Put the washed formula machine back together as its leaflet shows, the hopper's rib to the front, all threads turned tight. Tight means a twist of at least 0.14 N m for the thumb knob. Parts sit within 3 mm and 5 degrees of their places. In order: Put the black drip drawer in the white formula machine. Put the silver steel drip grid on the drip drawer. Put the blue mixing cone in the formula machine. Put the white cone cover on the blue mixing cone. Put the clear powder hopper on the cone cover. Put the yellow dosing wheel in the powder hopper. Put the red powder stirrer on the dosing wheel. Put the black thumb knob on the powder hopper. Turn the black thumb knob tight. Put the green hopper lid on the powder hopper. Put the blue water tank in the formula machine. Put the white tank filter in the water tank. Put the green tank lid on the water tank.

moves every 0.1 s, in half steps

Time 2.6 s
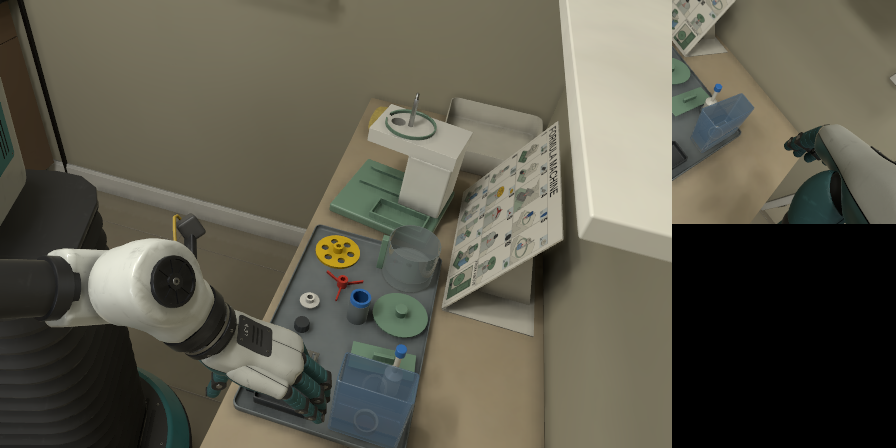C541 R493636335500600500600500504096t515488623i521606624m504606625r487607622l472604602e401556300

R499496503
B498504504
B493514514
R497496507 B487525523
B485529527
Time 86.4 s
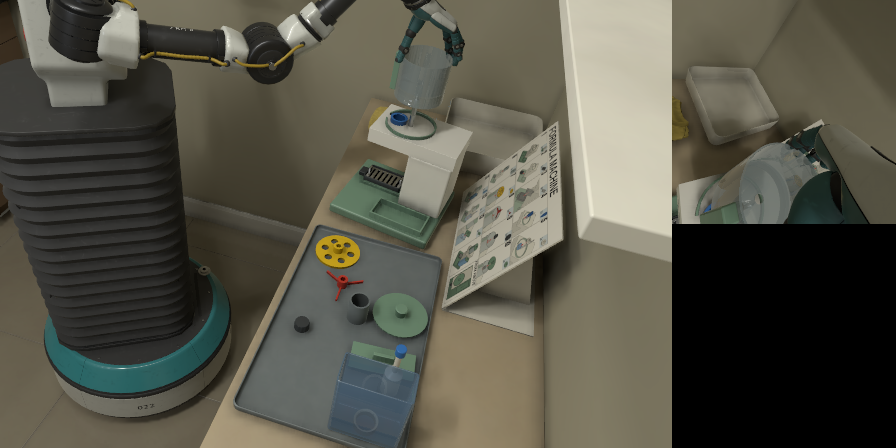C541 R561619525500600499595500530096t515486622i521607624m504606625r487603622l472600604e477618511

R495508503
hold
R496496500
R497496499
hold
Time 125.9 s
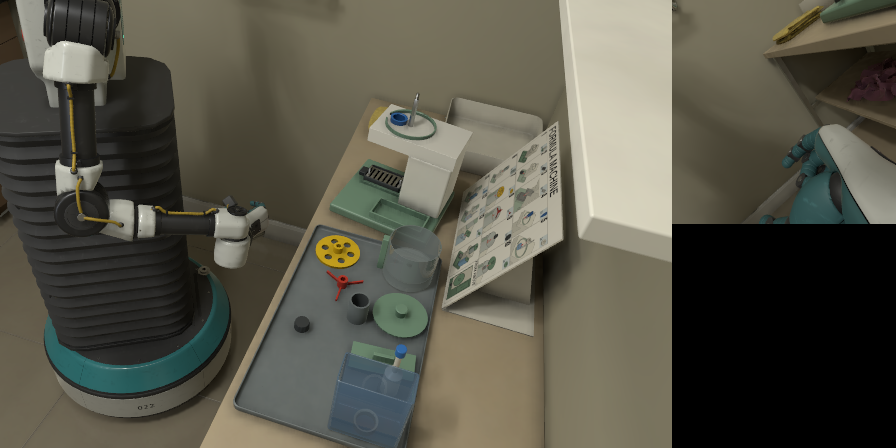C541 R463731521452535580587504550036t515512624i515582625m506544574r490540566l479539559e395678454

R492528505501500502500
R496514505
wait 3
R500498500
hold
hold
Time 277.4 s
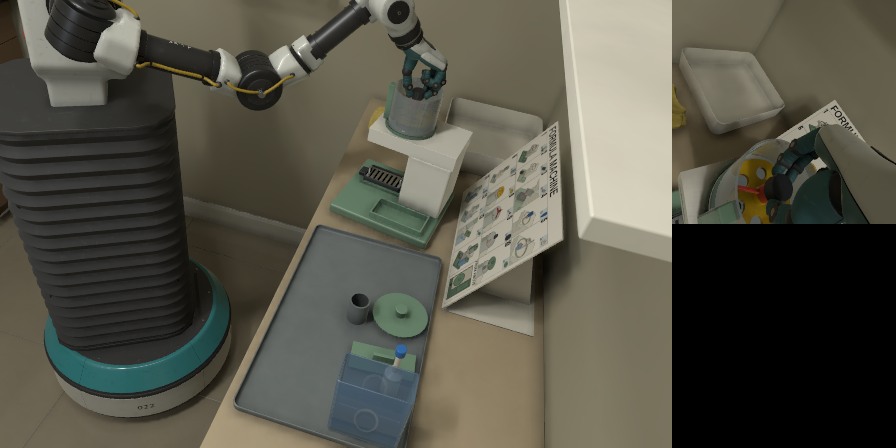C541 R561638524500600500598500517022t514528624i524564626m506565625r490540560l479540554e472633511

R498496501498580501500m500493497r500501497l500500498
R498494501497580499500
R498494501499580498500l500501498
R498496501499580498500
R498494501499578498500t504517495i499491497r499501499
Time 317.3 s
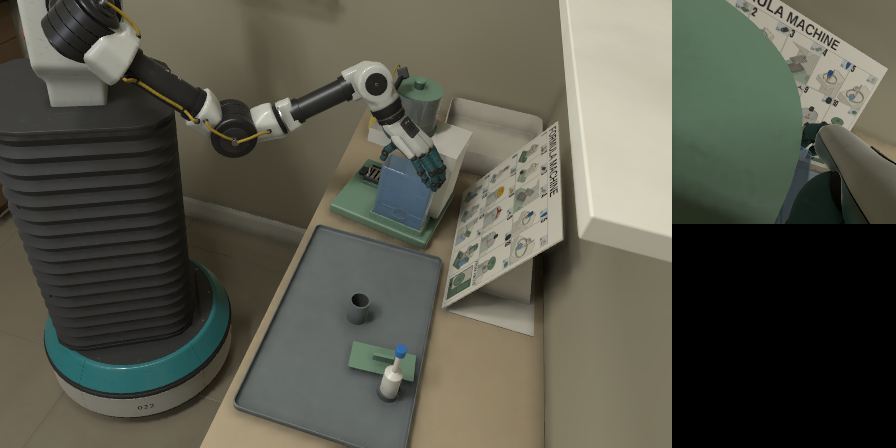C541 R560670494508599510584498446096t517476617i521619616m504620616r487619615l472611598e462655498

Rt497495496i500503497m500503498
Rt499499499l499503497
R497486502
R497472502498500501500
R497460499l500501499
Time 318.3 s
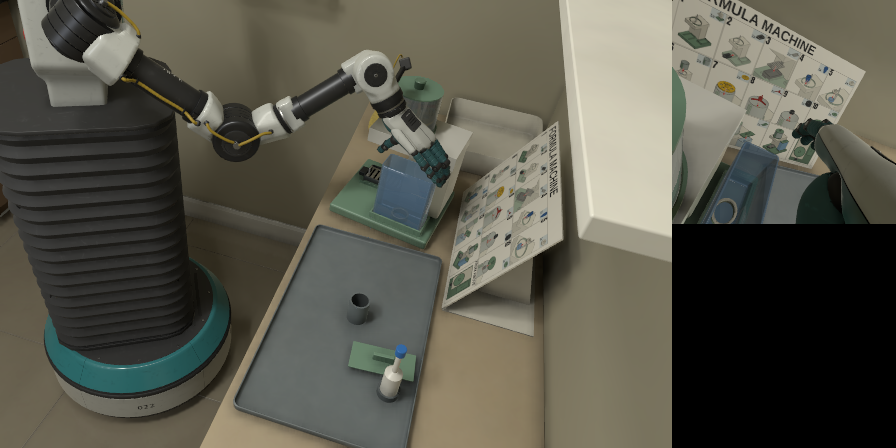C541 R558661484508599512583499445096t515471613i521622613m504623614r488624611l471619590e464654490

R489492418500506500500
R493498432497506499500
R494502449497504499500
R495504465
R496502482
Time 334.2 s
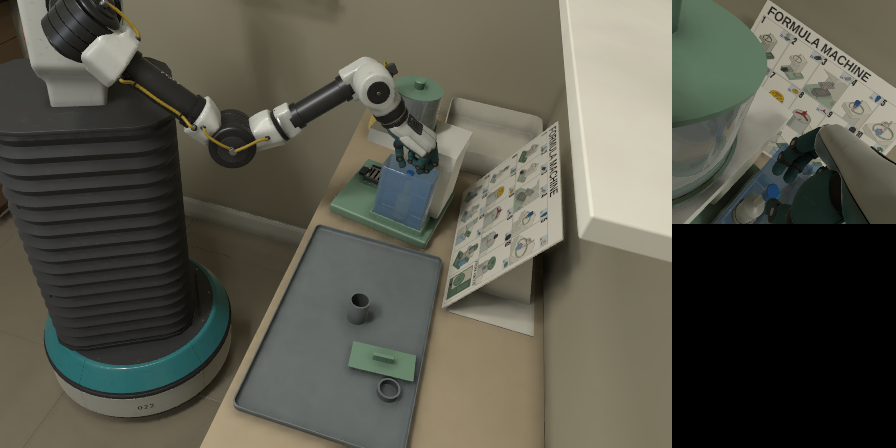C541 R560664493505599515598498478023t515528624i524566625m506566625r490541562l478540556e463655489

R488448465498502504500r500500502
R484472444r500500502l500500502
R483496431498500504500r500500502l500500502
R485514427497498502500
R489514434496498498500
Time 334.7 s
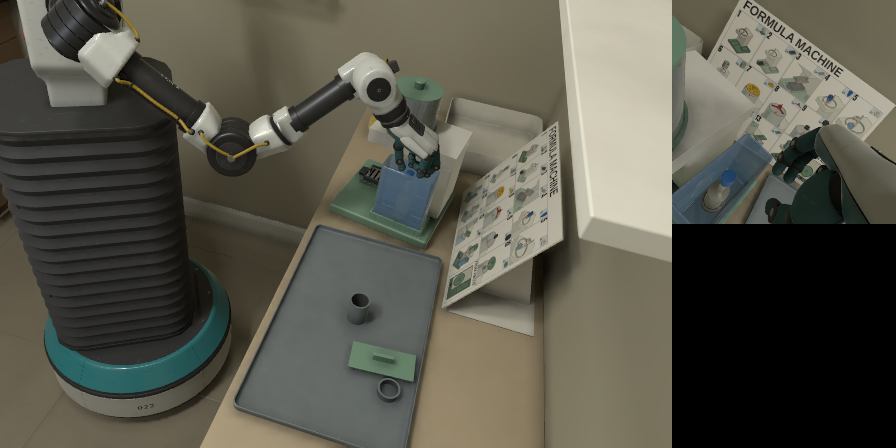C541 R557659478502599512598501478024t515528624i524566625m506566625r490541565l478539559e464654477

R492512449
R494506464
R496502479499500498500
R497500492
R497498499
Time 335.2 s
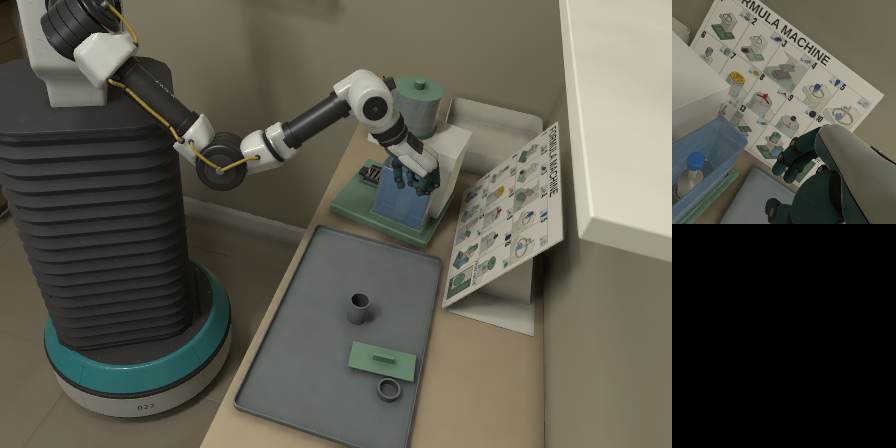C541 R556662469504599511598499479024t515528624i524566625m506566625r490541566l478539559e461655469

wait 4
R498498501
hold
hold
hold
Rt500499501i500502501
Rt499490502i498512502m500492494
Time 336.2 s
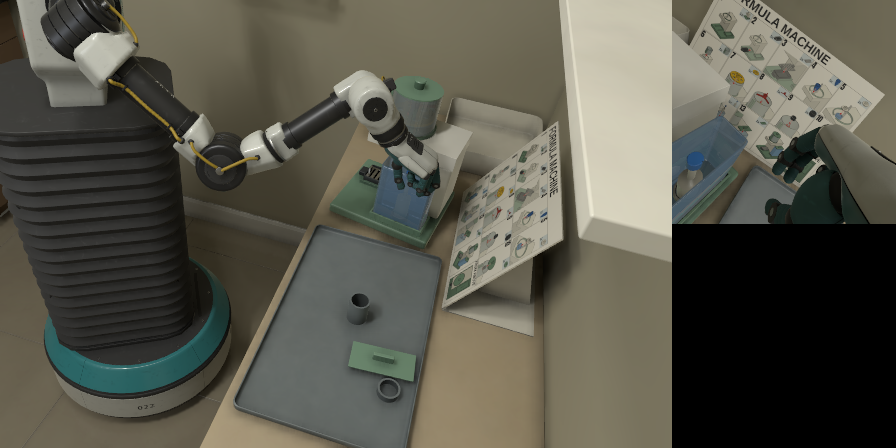C541 R556662469504599511598499479025t515527624i524568626m506566625r490541566l479539559e461655469

Rt499477502i496524502m499479476
Rt500467500i493533499m500478460
Rt501472498i493525497m500488460
Rt501482496i495515496m501498478
Rt500492498m501499491
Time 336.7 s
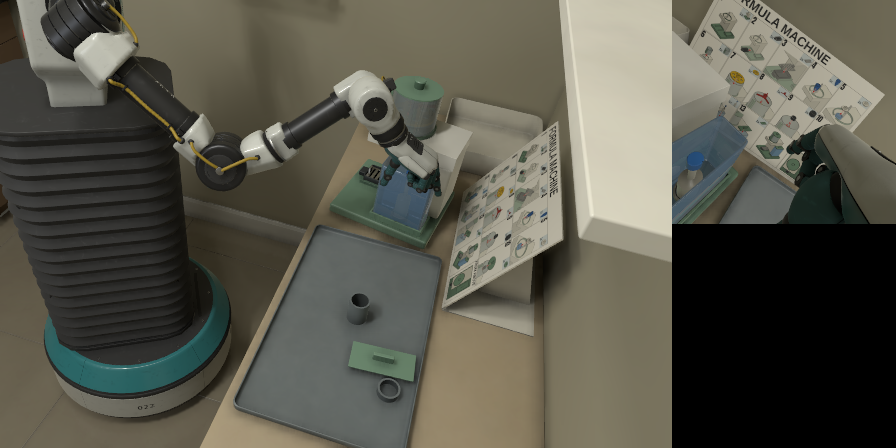C541 R556662469504599511598499479069t515490624i516604624m506543578r490541566l479539559e461655469

Rm500500496
hold
Rm500501498
R497498492t500517502i500489502
R495502477
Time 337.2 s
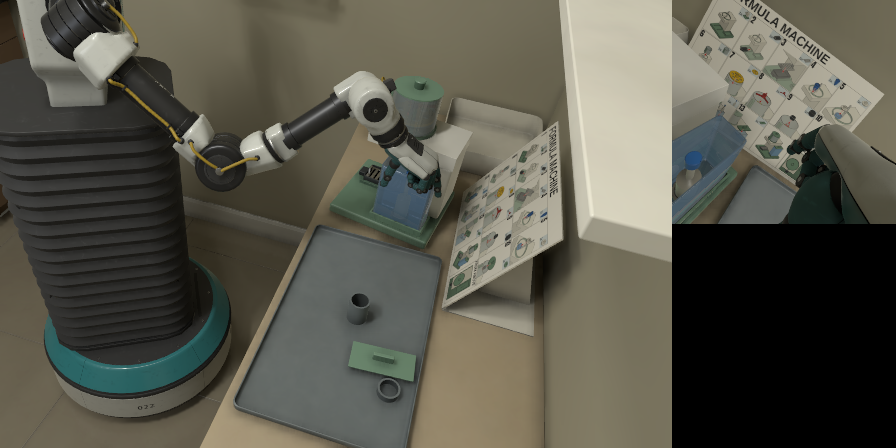C541 R556662468504599511598499479060t515497625i515599625m506543575r490541566l479539559e461655469

R493512455500502500500i500487501
R491520433501504502500t500508500i500489500
R489530415501506502500t500502499i500490499
R487534404503508501500t500504500i500496500
R485538401504510502500t500503500i500497500
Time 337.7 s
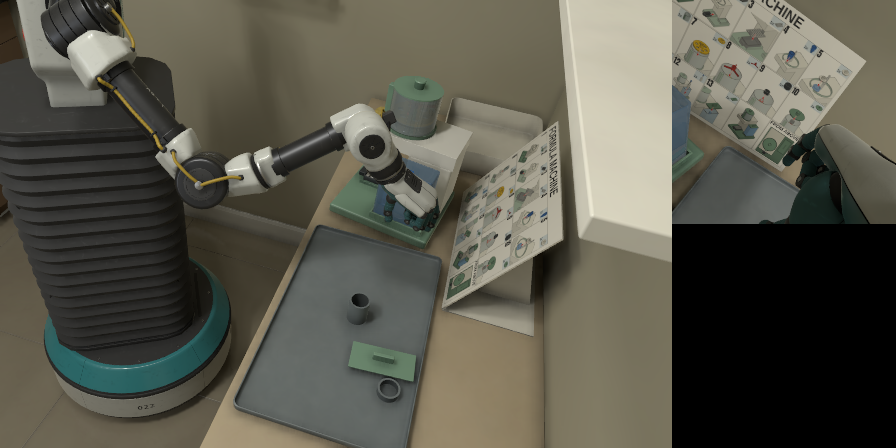C541 R554670447503599512597500474042t515508625i515585625m506543575r490541566l479539559e456654453

R484538399503510501500t500502500i500497500m500500499
R483538400500506500500t500506500i500491500m500500498r500500499l500500499
R481538401497500502500t500500499i500498500m500500499r500499500l501500500
R479540402492496503500t500500499i500502500m500500501
R476542404488494500500t500498500m500500501r500500501l500500501
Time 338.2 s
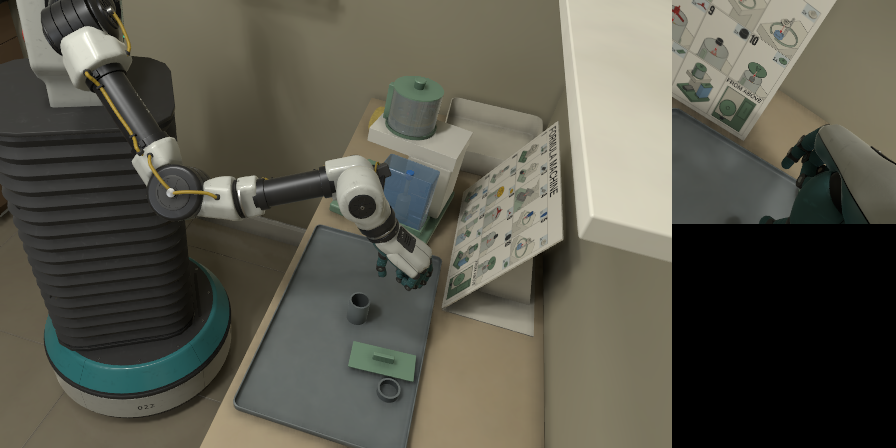C541 R549682421501600510596502472037t515510624i515582625m506543574r490540566l479539559e448650437

R474542410487492501500
R475542414487490501500
R477540425488492500500
R482534438492496498500
R489526453494498499500
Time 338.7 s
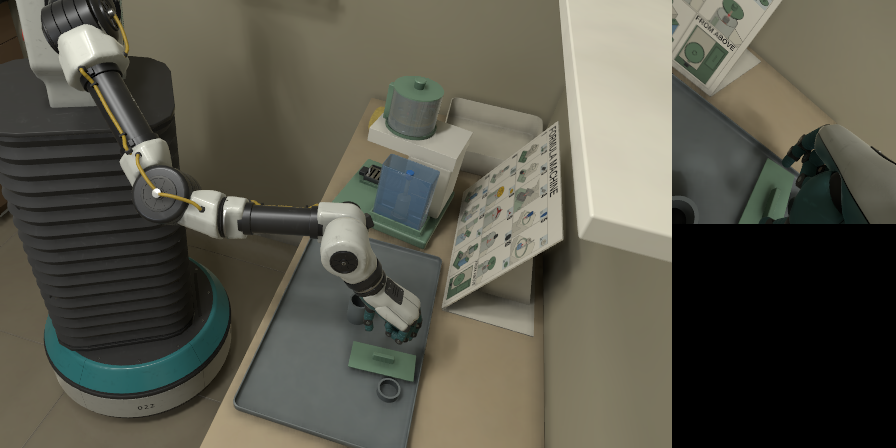C541 R545693400500600501598500479038t515510625i515583625m506543574r490540566l478539560e444647431

R493516466
R495508480
hold
hold
hold
R497496502
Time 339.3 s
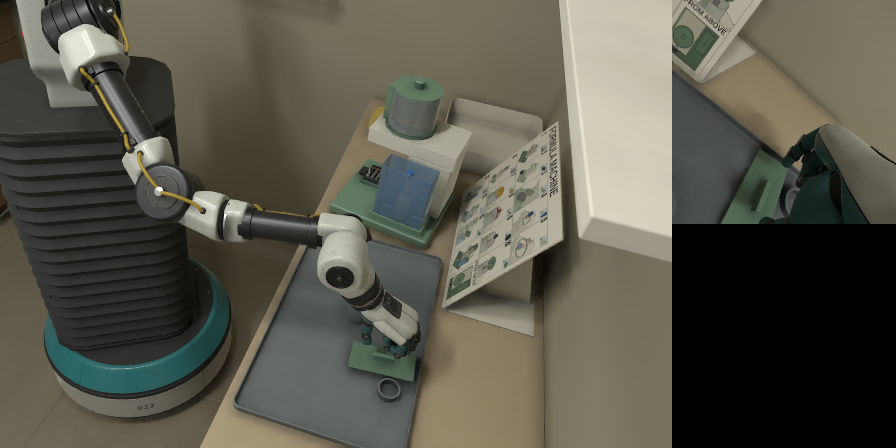C541 R544695396500600500598500479038t515510625i515583625m506543574r490540566l478539560e445646431

R497498502t500501500i500499500
R497508502t500506500i500495500m500500499r500500499l501500499
R497518502t500504500i500497500m500500501r500499500l501500500
R495528503t500504500i500496500m500500499r500500499l500500499
R495528503t500500499i500501500m500500501r500500501l500499500
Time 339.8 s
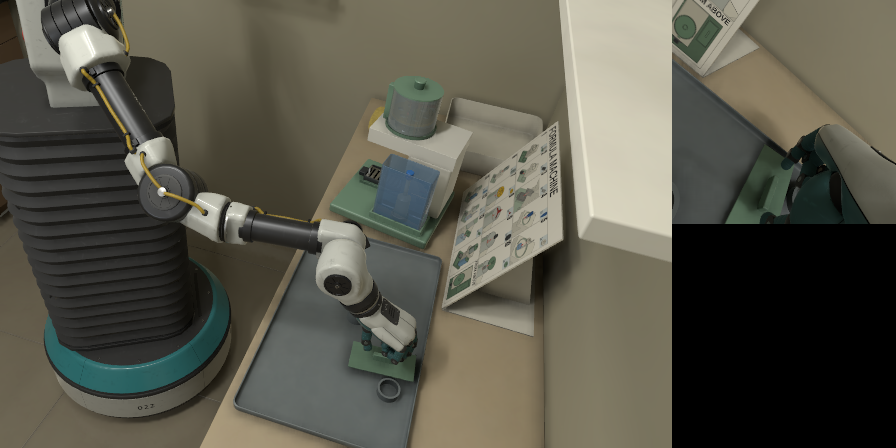C541 R544701396500600500598500479032t515514624i515579625m506543574r490540566l479539559e446647432

R497524502t500499500i500501500
R497514502t500499500l500500501
R497506502
hold
hold
Rt500505500i500495500
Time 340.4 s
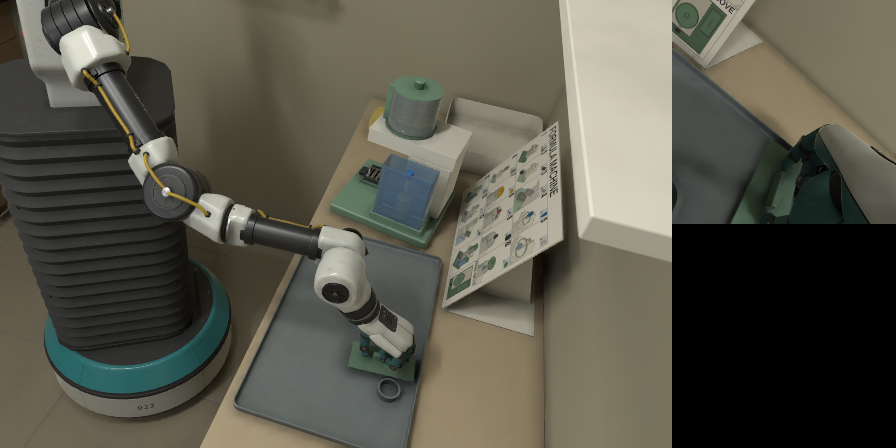C541 R544704396500600500598500479033t515513624i515580625m506543575r490540567l479539560e447648434

hold
Rt500505500i500495500
Rt500504500i500495500
Rt500504500i500495500
Rt500504500i500495500
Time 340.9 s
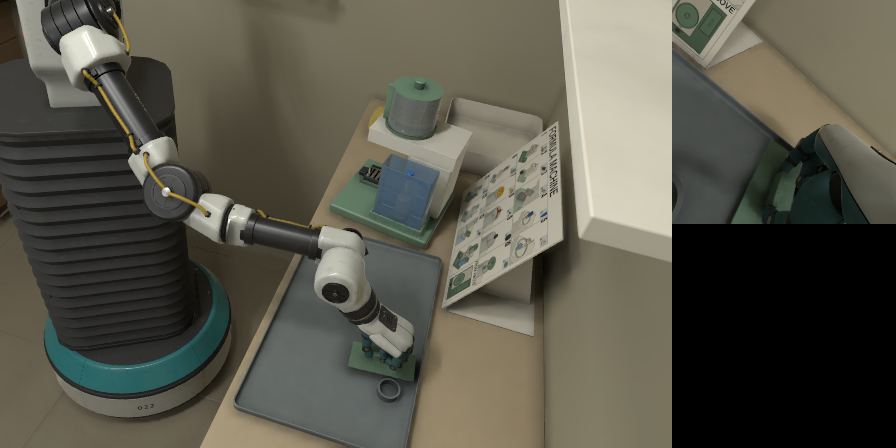C541 R544704396500600500598500479023t515520624i515573626m506543575r490540567l479539560e447648434

Rt500501500i500498500r500500499
Rt500505499i500494499m500500498r500500498l500500498
Rt500507499i500493499m500500497r500500497l501500497
Rt501508498i501491498m500500497r500500497
Rm500500497r500500497l501500497
Rm500500497r500500497
Rt500508499m500500497r500500497l500500498
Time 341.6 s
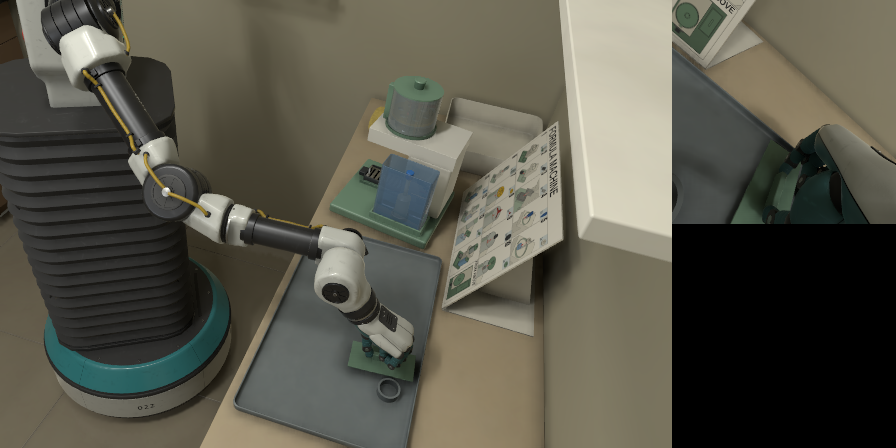C541 R544704396500600500598500479022t515520624i515571625m506543570r490540562l479539556e447648434

Rm500500497r500500497l500500498
hold
R497494502m500500497r500501498l500501498
R497492502
hold
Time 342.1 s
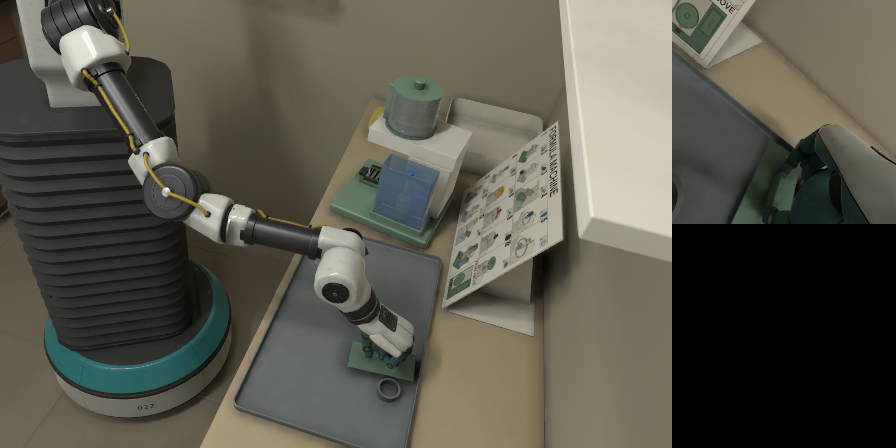C541 R544704396500600500598500479022t515520624i515571625m506544566r491541559l479540553e447648434

Rm500501499r499501499l500501499
hold
hold
R495480503
R496460505
R498438515500500500500
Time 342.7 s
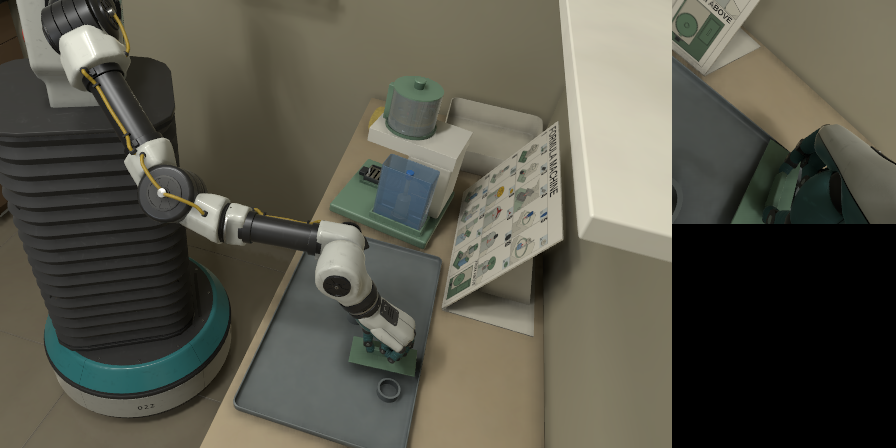C541 R544699397500600500598500479023t515520624i515571625m506544565r490542558l478541552e446647433

R497426530501500502500
R500416545505502504500
R503412557509506506500
R506414570511508507500
R508420577511508507500
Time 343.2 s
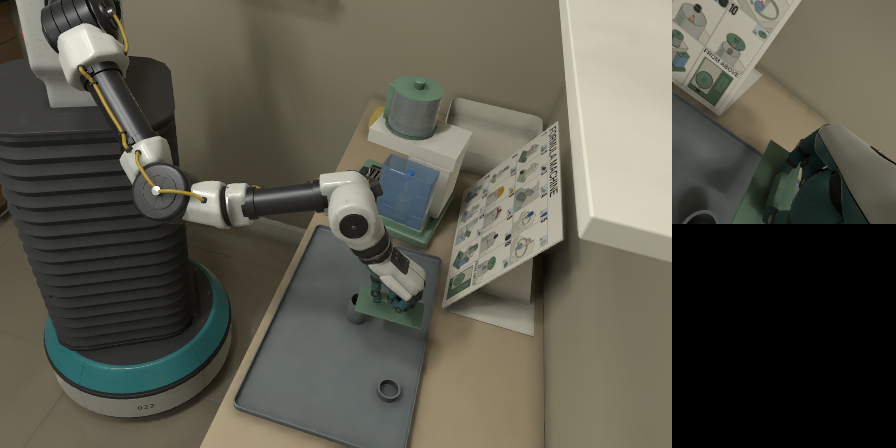C541 R545679411496600506597505475022t515520624i515571625m506544565r490542558l478541552e445645430

R511424582510508505500
R512430584509508506500
R513436586508508505500
R515440592508508505500
R514446595505508504500
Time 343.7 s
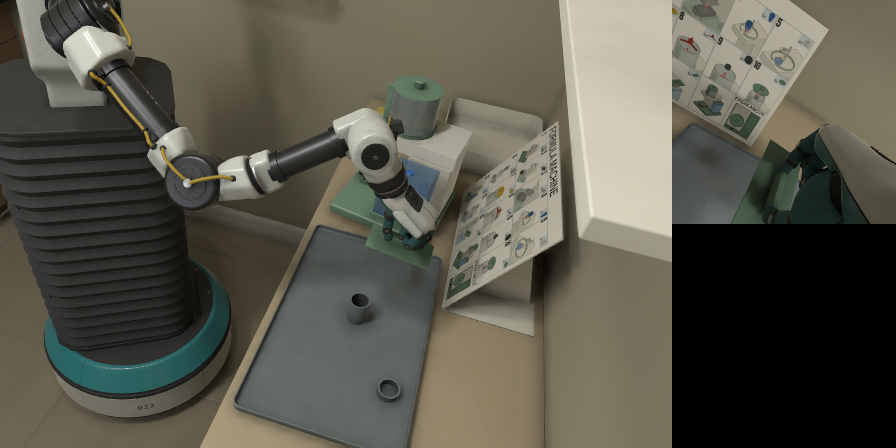C541 R549662433493599514594511468022t515520624i515571625m506544565r490542558l478541552e455646441

R514450598503508501500
R515458599500508500500
R516464601500508500500
R516470605499508498500
R516478605498508497500
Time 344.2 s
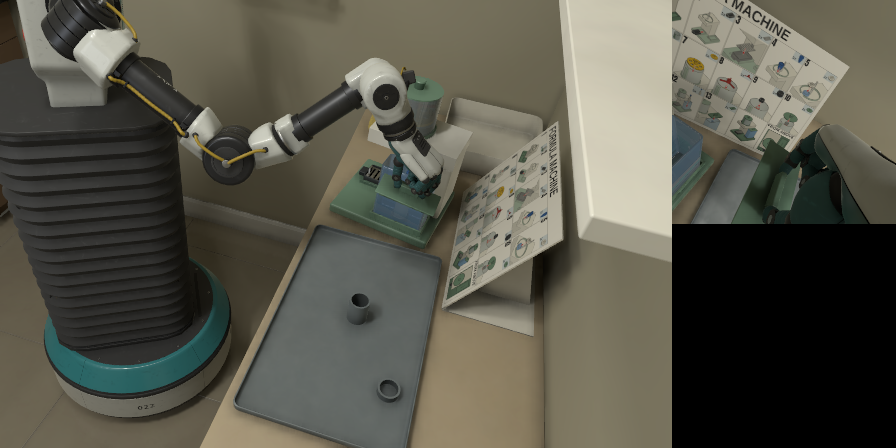C541 R554653460495599514591511461022t515520624i515571625m506544565r490542558l478541552e466647464

R516484605495508496500
R515490604497508495500
R513500600498508497500
R512508591498506497500
R511512578
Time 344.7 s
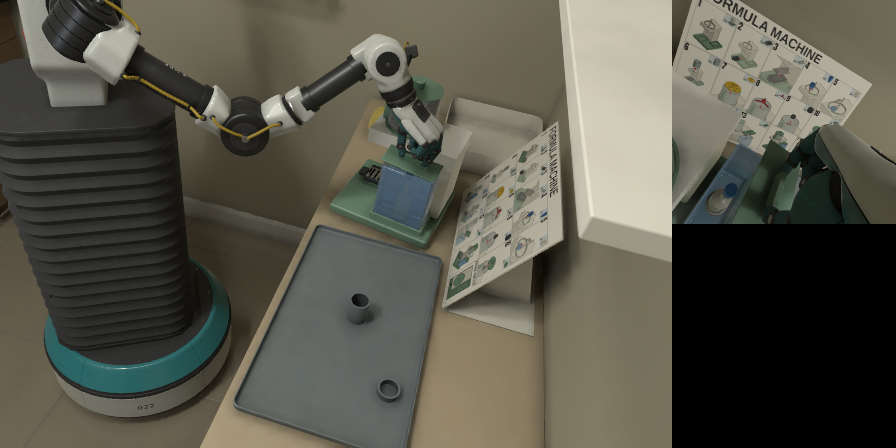C541 R558654486499599512589507454022t515520624i515571625m506544565r490542558l478541552e469647489

R508514561501502497500
R504516540
R501516525
R499510513
hold
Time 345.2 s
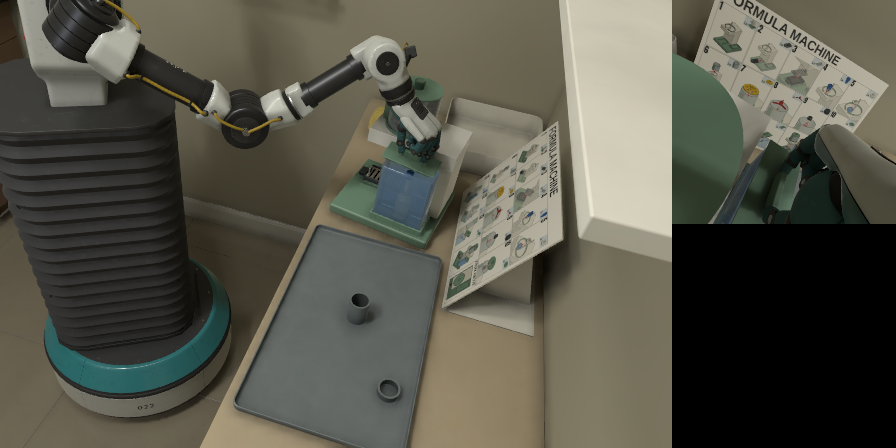C541 R559658493499599513588506454022t515520624i515571625m506544565r490542558l478541552e468647496

hold
hold
R498496501497500499500
hold
R498496501496500498500
R498496501494500499500
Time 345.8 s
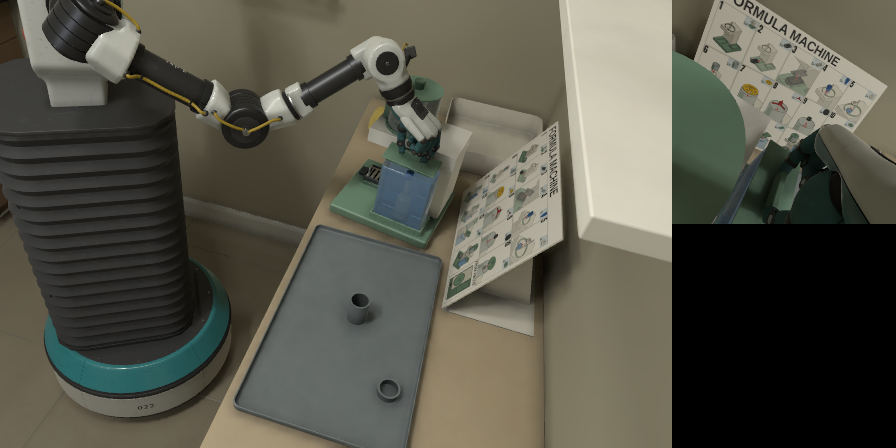C541 R560658493500599511588505454022t515520624i515571625m506544565r490542558l478541552e468647497

R498498501
R498500501
hold
R497502502
R497502502
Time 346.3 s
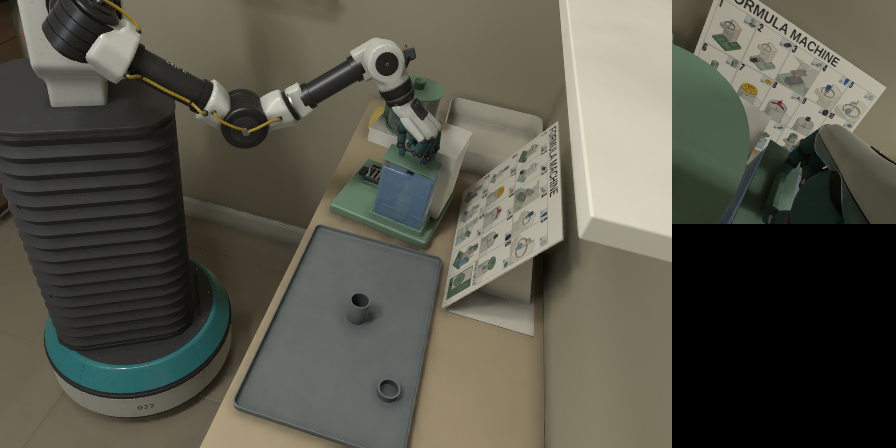C541 R560659493500600509588504454022t515520624i515571625m506544565r490542558l478541552e467648497

R497502502
R499500498t501508499i500493499r500501500
R501498494
R500498493497500499500
R498498497494500499500
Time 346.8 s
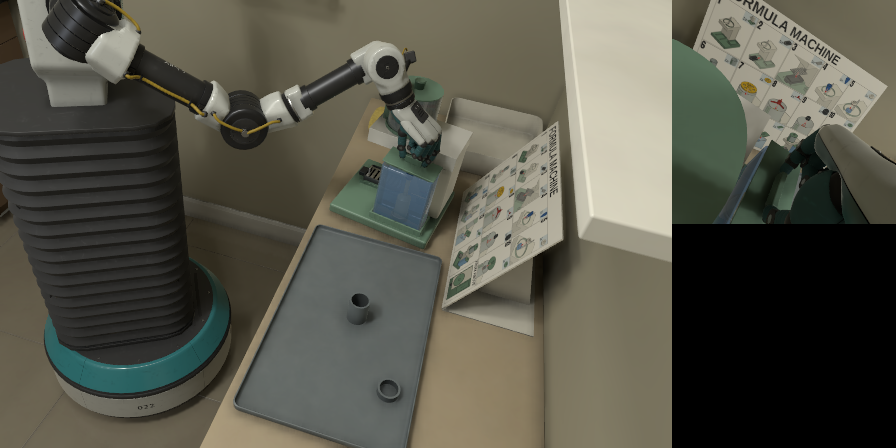C541 R560660492500600509588504454022t515521624i514571625m506544565r490542558l478541552e467648496

R498502504490500499500
R498502508486500500500
R496504509486500500500
R495504508490500499500
R496508505
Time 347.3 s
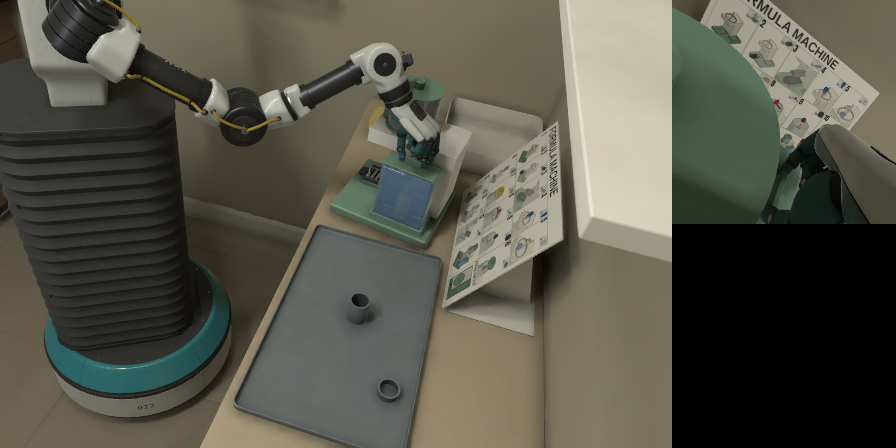C541 R560661493501600499588499453022t515521624i514571625m506544565r490542558l478541552e466648500

R496508505498500501500
R498496501500500500500
R499494498
hold
hold
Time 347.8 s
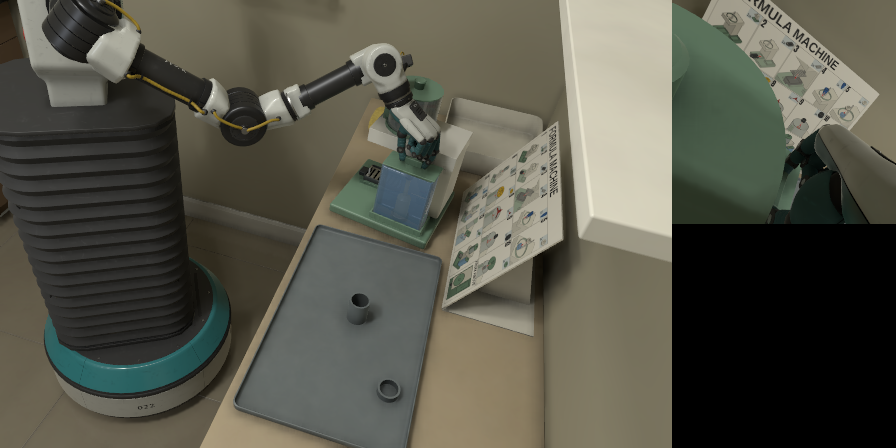C541 R561662493501600498589498454022t515521624i514571625m506544565r490542558l478541552e466649500

hold
hold
hold
R496496500501500502500
hold
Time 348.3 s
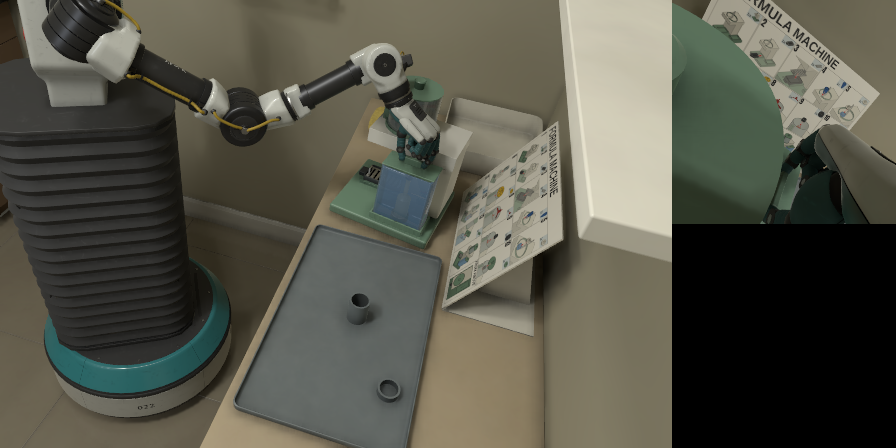C541 R560662493500600499589499454022t515521624i514571625m506544565r490542558l478541552e466648500

hold
R498494504
R498494504499498503500t499508499
R496496505
hold
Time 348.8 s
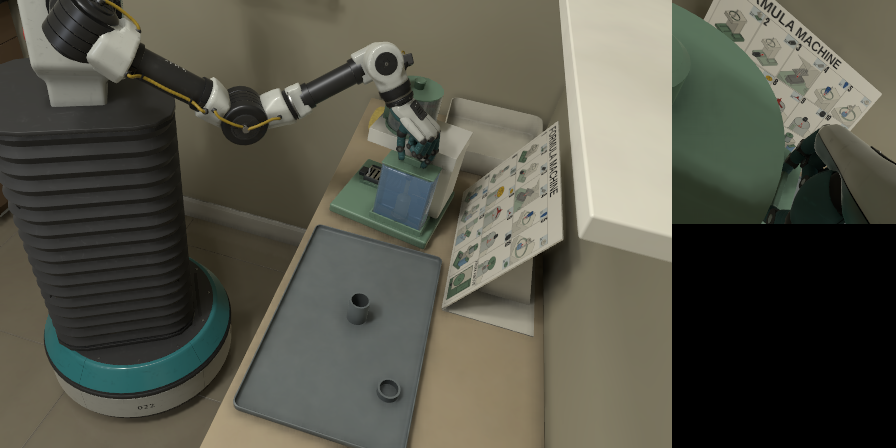C541 R560662493499600499589500454022t515521624i514572625m506544565r490542558l478541552e467648500

R496496505501498502500
hold
R497500502
hold
R497504502
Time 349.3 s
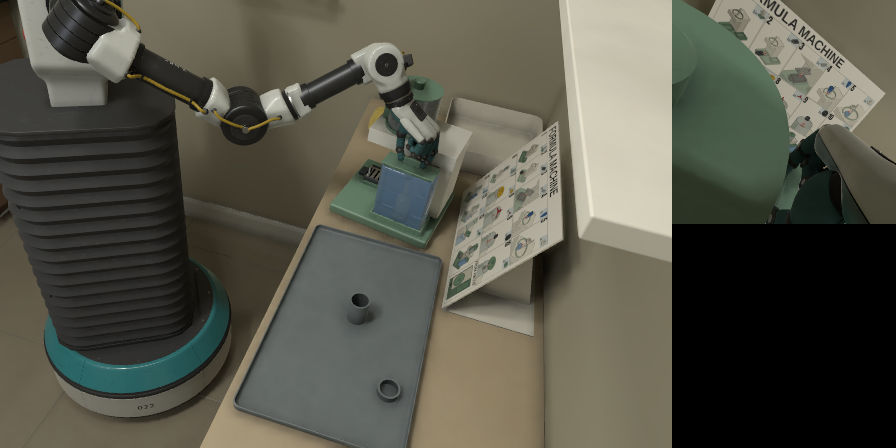C541 R560662493498600499589501455022t515521624i514572626m506544565r490542558l478541552e467648500

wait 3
Rt500505499i501494499
Rt500501500i500498500
Rt500499500i500501500
Rt500496500i500503500
Rt500495500i500506500
Rt500494500i500508500m500499504r500500503l500499502
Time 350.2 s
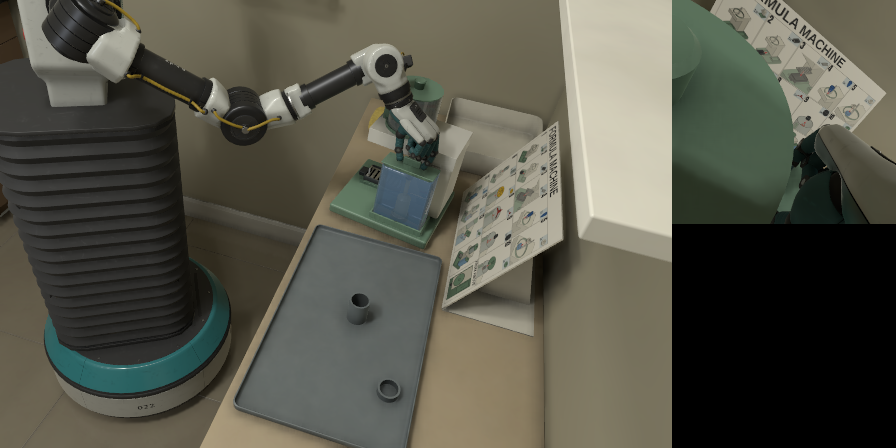C541 R560663494498600499589501455027t514518624i514575626m506544565r490542558l478541552e466648500

Ri501507500m500500506r500500504l501497503
Rm500500506r500500504l500498505
R498492501m500500505r500498504
R497478499t501500500r500498504l500500503
R496464498i500499500m500500502
